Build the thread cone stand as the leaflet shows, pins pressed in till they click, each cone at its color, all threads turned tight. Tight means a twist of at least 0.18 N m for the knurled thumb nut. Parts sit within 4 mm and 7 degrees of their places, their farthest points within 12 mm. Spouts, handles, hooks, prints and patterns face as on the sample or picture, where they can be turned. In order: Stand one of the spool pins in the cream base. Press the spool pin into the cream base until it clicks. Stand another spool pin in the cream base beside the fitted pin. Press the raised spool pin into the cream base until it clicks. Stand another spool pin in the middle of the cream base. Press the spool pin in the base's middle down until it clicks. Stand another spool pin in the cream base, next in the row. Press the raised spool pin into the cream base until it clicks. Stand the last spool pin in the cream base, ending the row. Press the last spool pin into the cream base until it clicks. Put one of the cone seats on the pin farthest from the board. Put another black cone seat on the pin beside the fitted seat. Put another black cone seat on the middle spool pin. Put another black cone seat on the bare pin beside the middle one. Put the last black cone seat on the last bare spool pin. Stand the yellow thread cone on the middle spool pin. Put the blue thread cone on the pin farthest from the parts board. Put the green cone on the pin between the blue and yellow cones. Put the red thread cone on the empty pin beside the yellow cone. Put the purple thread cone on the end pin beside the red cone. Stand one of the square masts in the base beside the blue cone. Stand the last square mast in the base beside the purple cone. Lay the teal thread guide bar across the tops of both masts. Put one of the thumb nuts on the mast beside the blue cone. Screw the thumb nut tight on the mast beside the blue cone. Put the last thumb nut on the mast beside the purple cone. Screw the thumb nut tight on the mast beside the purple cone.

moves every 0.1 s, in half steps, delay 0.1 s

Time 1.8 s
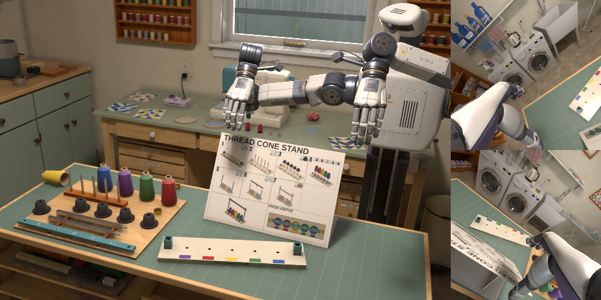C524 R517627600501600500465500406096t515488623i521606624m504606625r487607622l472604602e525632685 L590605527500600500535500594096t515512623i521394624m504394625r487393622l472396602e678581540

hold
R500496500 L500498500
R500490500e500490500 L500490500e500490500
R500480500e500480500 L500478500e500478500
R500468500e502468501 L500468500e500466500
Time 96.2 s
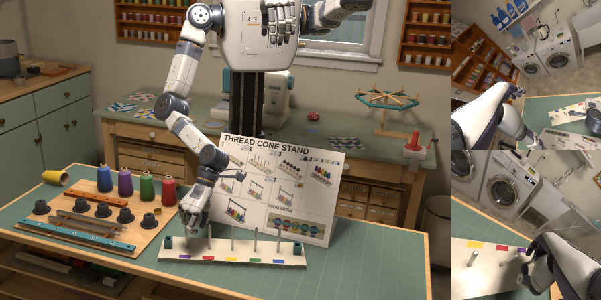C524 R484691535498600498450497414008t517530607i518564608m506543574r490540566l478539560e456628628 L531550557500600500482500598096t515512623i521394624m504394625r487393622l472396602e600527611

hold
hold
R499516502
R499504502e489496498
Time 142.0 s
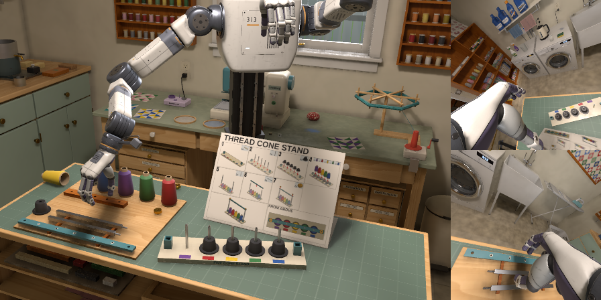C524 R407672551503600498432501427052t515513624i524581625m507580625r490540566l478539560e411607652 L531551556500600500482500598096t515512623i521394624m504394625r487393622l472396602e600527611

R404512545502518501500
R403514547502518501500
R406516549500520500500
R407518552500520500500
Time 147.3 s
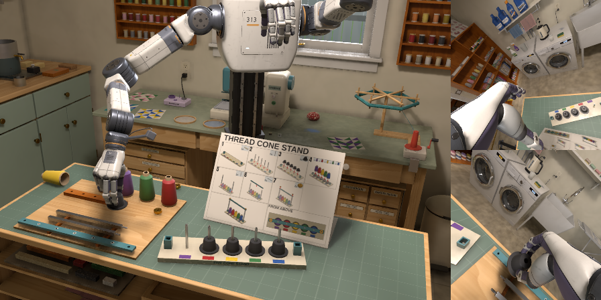C524 R427667542500600500487500401031t515523624i523570625m507569625r490543556l478542551e410603646 L531551556500600500482500598096t515512623i521394624m504394625r487393622l472396602e600527611

R607496479500464500500
R607500481500464500500
R608504484498464499500
R604510487498464499500
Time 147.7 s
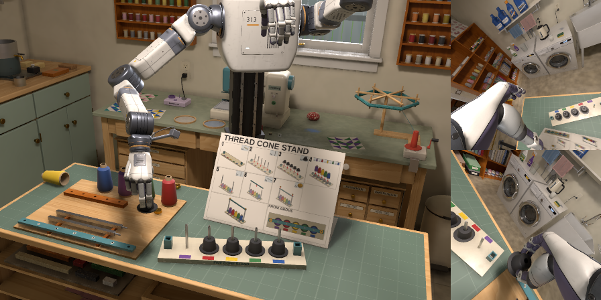C524 R450666537499600500515501401031t515523624i523570625m507569625r490543556l478542551e417608638 L531551556500600500482500598096t515512623i521394624m504394625r487393622l472396602e600527611

R595518490500464500500
R580526495501468498500
R559530498501474498500
R535530497498480499500
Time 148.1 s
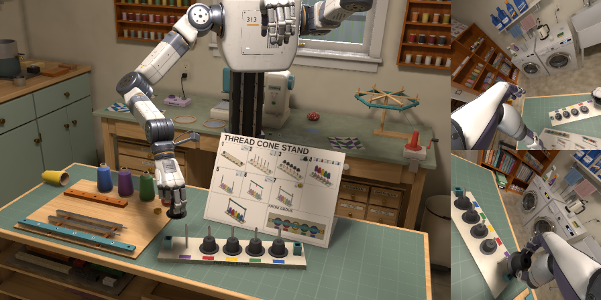C524 R470670535500600500540501408031t515523624i523570625m507569625r490543556l478542551e425612630 L531551556500600500482500598096t515512623i521394624m504394625r487393622l472396602e600527611

R517526499498486499500
R504514500
hold
hold
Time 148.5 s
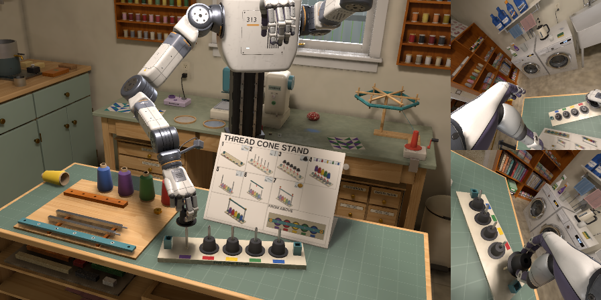C524 R475675535500600500550500413031t515523624i523570625m507569625r490543556l478542551e429613628 L531551556500600500482500598096t515512623i521394624m504394625r487393622l472396602e600527611

R500500500
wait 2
R501504498
R501508498
R501512498
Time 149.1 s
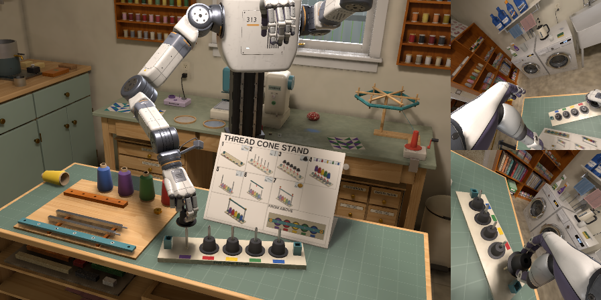C524 R475676534500600500549500413031t515523624i523570625m507569625r490543556l478542551e429614628 L531551556500600500482500598096t515512623i521394624m504394625r487393622l472396602e600527611

R500518500
R500530500
R500544500
R500560500
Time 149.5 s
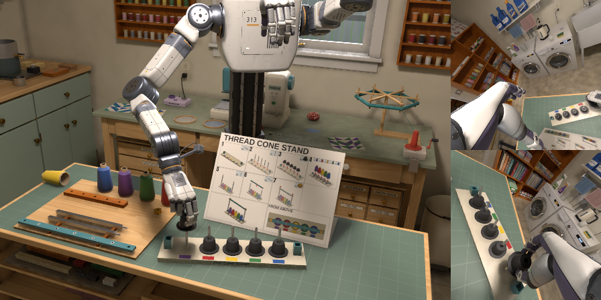C524 R476680534500600500549500413031t515523624i523570625m507569625r490543556l478542551e431615628 L531551556500600500482500598096t515512623i521394624m504394625r487393622l472396602e600527611

R500568500
R500562500
R500546500
R500532500
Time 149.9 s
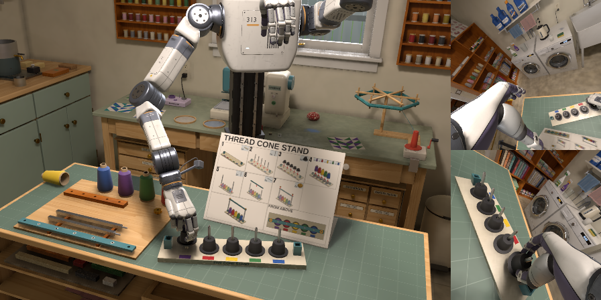C524 R476693534500600500549500413031t515523624i523570625m507569625r490543556l478542551e436619628 L531551556500600500482500598096t515512623i521394624m504394625r487393622l472396602e600527611

R500520500
R500510500
R500504500
hold
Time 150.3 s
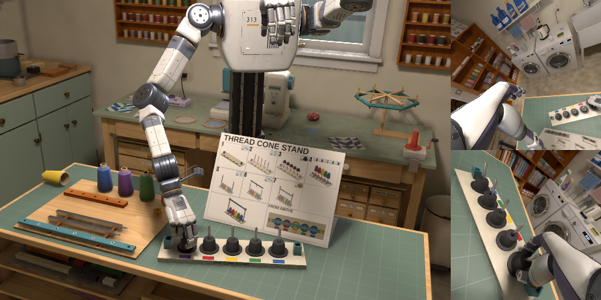C524 R476698534500600500549500413031t515523624i523570625m507569625r490543556l478542551e439620627 L531551556500600500482500598096t515512623i521394624m504394625r487393622l472396602e600527611

hold
R500502500t501510498i500495499m500496499
R500500500t500503500i500498500m500499500
Rt500499500i500501500m500501500
R500498500t500497500i500503500m500503500
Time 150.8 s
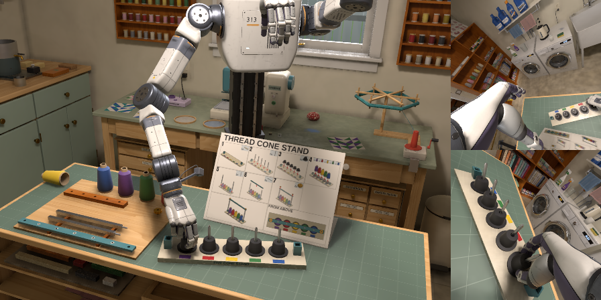C524 R476698534500600500549500413032t515522625i524571625m507569625r490543556l478542551e439620627 L531551556500600500482500598096t515512623i521394624m504394625r487393622l472396602e600527611

R500484500t500495500i500505500m500505500
R500466500t500493500i500507500m500508500r500498504l500500503
R497440501501500498500t500495500i500505500r500499504l500499503
R492420505503502495500i500502500r500498506l501498506e455472507
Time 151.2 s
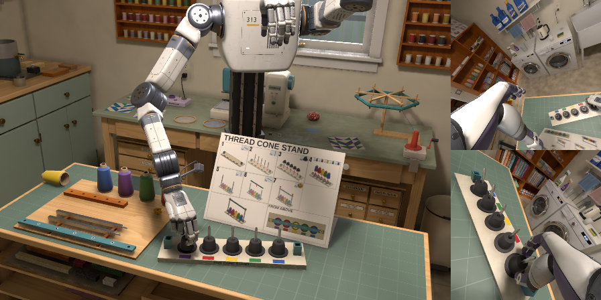C524 R476693534500600500549500413045t515516625i524577625m507576625r490542558l478541553e437619627 L531551556500600500482500598096t515512623i521394624m504394625r487393622l472396602e600527611

R471412515504508486500r500500504l500499503e436466521
R453418529505512477500r500500503l500500503
R432430542507514474500r500500502l500500502
R422442547509516472500r500500502
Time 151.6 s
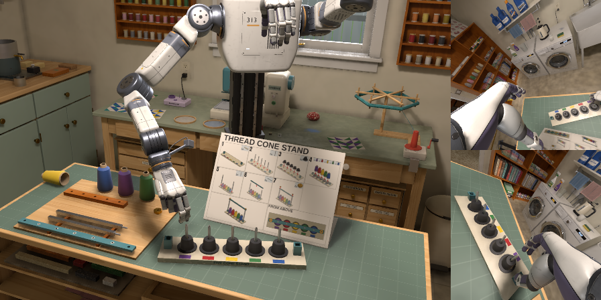C524 R469675539512599502543497410048t515515624i524578625m507578625r490541563l478540557e424613632 L531551556500600500482500598096t515512623i521394624m504394625r487393622l472396602e600527611

R417452551508516469500r500500502
R415458554508516469500l501500501
R415464554509516472500r500499501
R413468553509516472500r500499501
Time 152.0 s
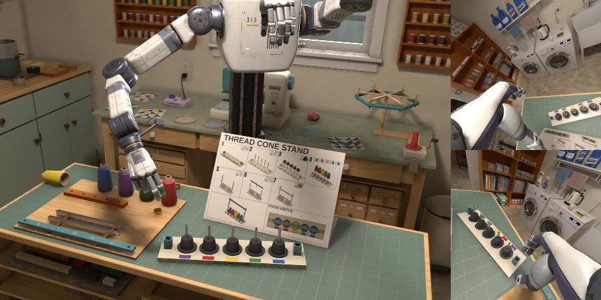C524 R452664550533594505531494405048t515515624i524578625m507578625r490541565l479540559e409603646 L531551556500600500482500598096t515512623i521394624m504394625r487393622l472396602e600527611

R411472557508516469500l500499501
R410478558508516469500
R407482559508516469500
R410488558508516469500
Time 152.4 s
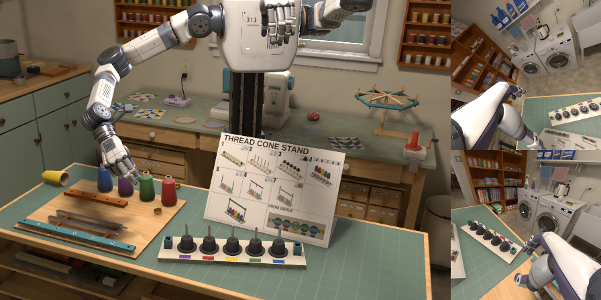C524 R433658563553584504518494402048t515515624i524578625m507578625r490540566l479539560e402595660 L531551556500600500482500598096t515512623i521394624m504394625r487393622l472396602e600527611

R413494558508518469500
R416500555508518469500
R426508548509516472500
R443516537507512474500
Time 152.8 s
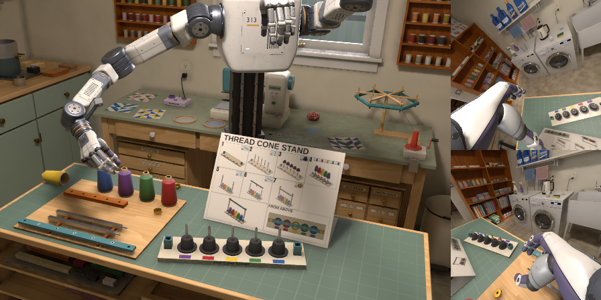C524 R415656575571570499503496400048t515515624i524578625m507578625r490540566l479539560e403598671 L531551556500600500482500598096t515512623i521394624m504394625r487393622l472396602e600527611

R463522521506508480500
R481524511505506489500
R492514505503504495500
R499506502
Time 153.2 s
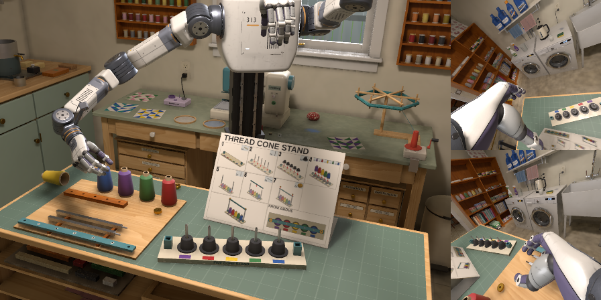C524 R408660579580560497496500400048t515515624i524578625m507578625r490540566l479539560e405602671 L531551556500600500482500598096t515512623i521394624m504394625r487393622l472396602e600527611

hold
hold
B499499499
B496493491
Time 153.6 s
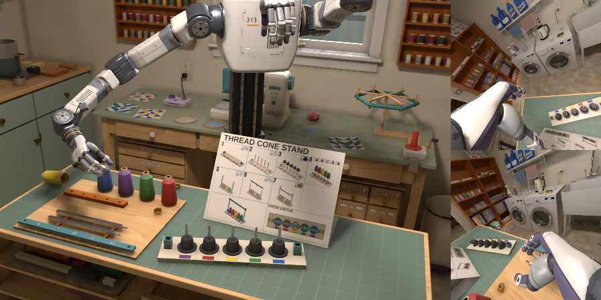C524 R408660579580560497496500400048t515515624i524578625m507578625r490540566l479539560e405603671 L531551556500600500482500598096t515512623i521394624m504394625r487393622l472396602e600527611

B490482475
B482470459
B477459445
B476450436
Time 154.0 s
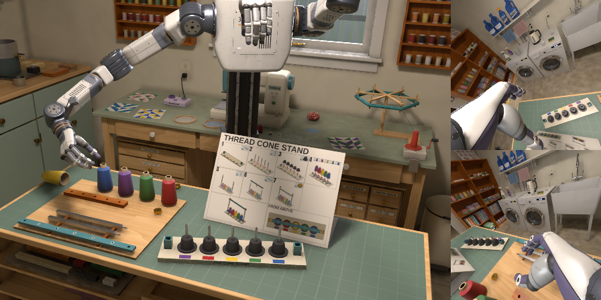C524 R390660594579561490487501401048t515515624i524578625m507578625r490540566l479539560e396603682 L511551559499600501491499600096t515512623i521394624m504394625r487393622l472396602e587527610

B477447433
B480449437
B485455445
B490464456
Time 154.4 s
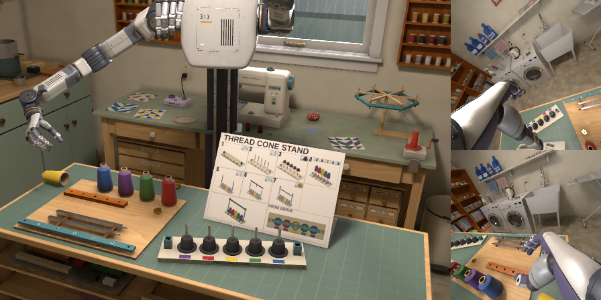C524 R345661632576560474468500405048t515515624i524578625m507578625r490540566l479539560e372603716 L455551574501600500511500599096t515512623i521394624m504394625r487393622l472396602e544527607

B495477471
B499491488
hold
hold
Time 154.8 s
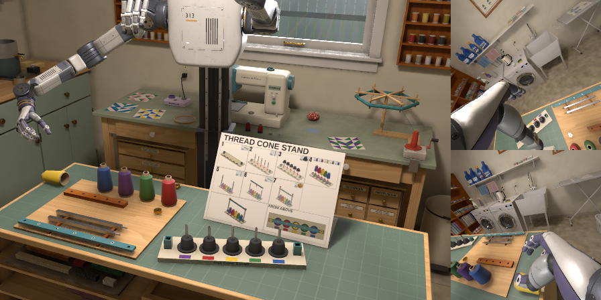C524 R332661646574560469461500408048t515515624i524578625m507578625r490540566l479539560e362603732 L437551581501600500518500598096t515512623i521394624m504394625r487393622l472396602e524527608

hold
hold
hold
hold
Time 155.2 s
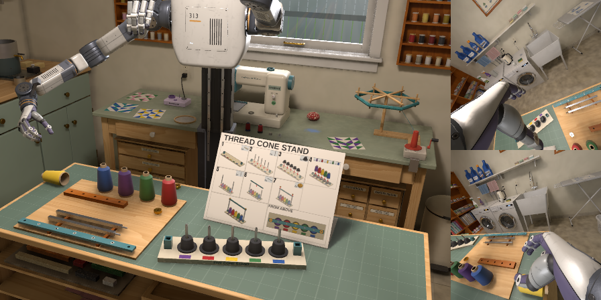C524 R334660645574560469461500408048t515515624i524578625m507578625r490540566l479539560e363603731 L441551579500600500518500598096t515512623i521394624m504394625r487393622l472396602e525527607

hold
hold
hold
hold
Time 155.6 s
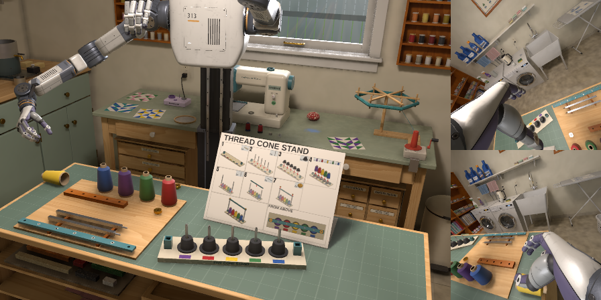C524 R333661645574560469461500408048t515515624i524578625m507578625r490540566l479539560e363603732 L440551580500600500518500598096t515512623i521394624m504394625r487393622l472396602e524527607

R499504502 L496504502
R497516501e500514500 L496514502e500514500
R498530499e500530500 L497530501e500530500
R500542500e500542500 L501542498e500542500
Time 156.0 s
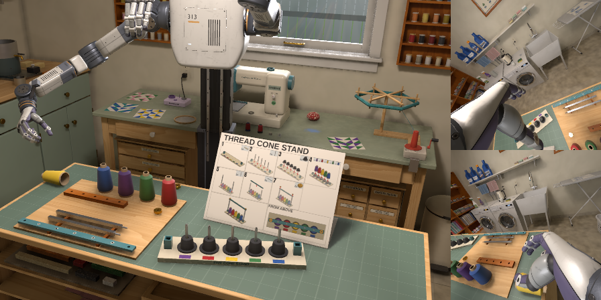C524 R333663645574560469461500408048t515515624i524578625m507578625r490540566l479539560e363604731 L440553580500600500518500598096t515512623i521394624m504394625r487393622l472396602e524528607

R501552498e502548497 L502552497e501548498
R500554500e502550494 L501554498e502550497
R500546500e501544498 L500546500e501544498
R499540502e499540502 L499540502e500540500
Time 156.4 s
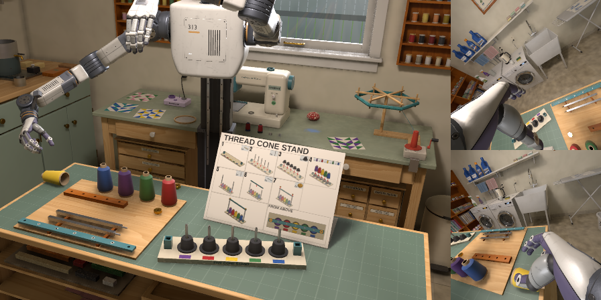C524 R333674645574560469461500408048t515515624i524578625m507578625r490540566l479539560e363614730 L440564580500600500518500598096t515512623i521394624m504394625r487393622l472396602e525538607

R500540500e500540500 L499540502e500540500
R500538500e500540500 L500538500e500540500
R500538500e499540502 L501538498e500540500
R500540500e499542502 L500542500e500542500
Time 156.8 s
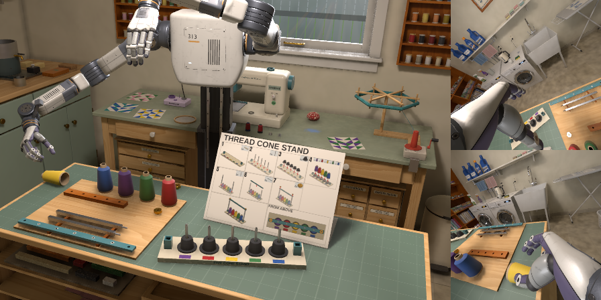C524 R333682645574560469461500408048t515515624i524578625m507578625r490540566l479539560e363623730 L440572580500600500518500598096t515512623i521394624m504394625r487393622l472396602e525547607

R500538500e499540502 L500538500e499540502
R500528500e497534508 L500528500e498534503
R500512500 L500512500
hold
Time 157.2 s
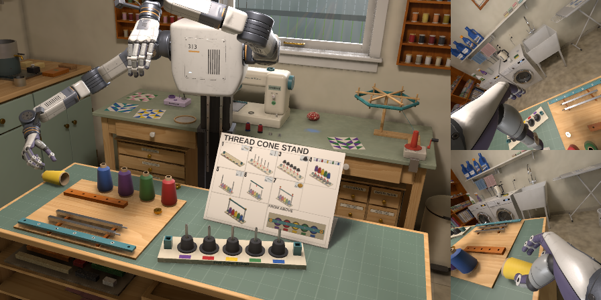C524 R333689645574560469461500408048t515515624i524578625m507578625r490540566l479539560e363631731 L440580580500600500518500598096t515512623i521394624m504394625r487393622l472396602e525555607

hold
hold
hold
R500482500t500495500i500505500m500505500
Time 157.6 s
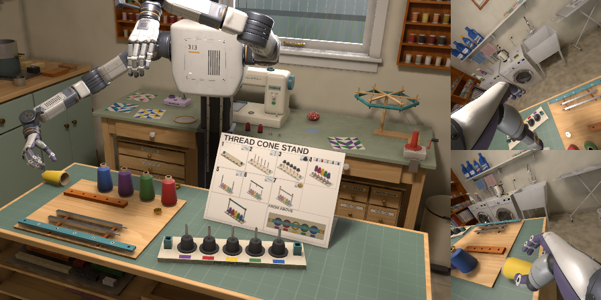C524 R333689645574560469461500408048t515515624i524578625m507578625r490540566l479539560e363631732 L440579580500600500518500598096t515512623i521394624m504394625r487393622l472396602e524555607

R500464500t500493500i500507500m500507500
R501464498
R500478496
R500510496t500499500
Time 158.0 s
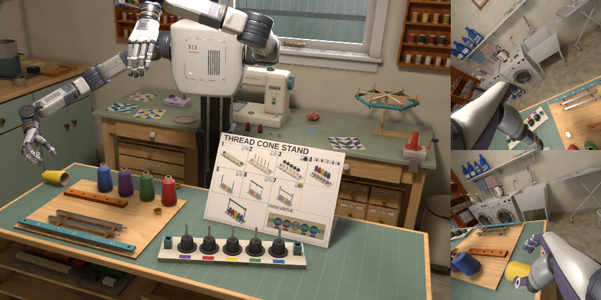C524 R333683645574560469461500408061t515509624i524585625m507585625r490540566l479539560e362629734 L440579580500600500518500598096t515512623i521394624m504394625r487393622l472396602e524555607

R499542497500498500500
R501550498
R499538497
R500522500
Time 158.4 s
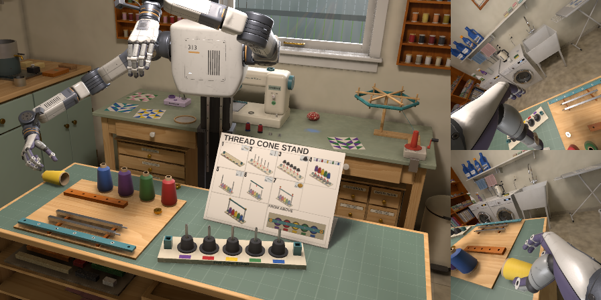C524 R333690644574560470462500408062t515508624i524585625m507585625r490540566l479539560e363632731 L440580580500600500518500598096t515512623i521394624m504394625r487393622l472396602e524555607

hold
hold
hold
hold
R500514500
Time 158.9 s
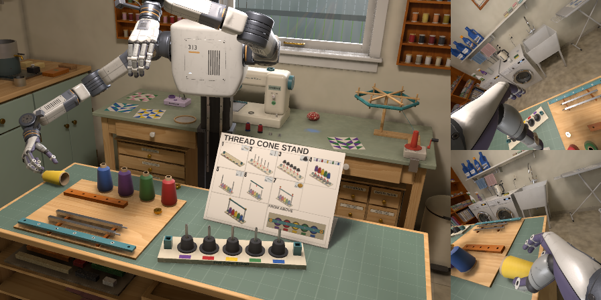C524 R334692644574560470462500408062t515508624i524585625m507585625r490540566l479539560e363634729 L440579580500600500518500598096t515512623i521394624m504394625r487393622l472396602e524555607

R500528500t500505500i500495500m500495500
R501538498
R501542498t500505500i500495500m500495500
R500538500t500504500i500495500m500495500
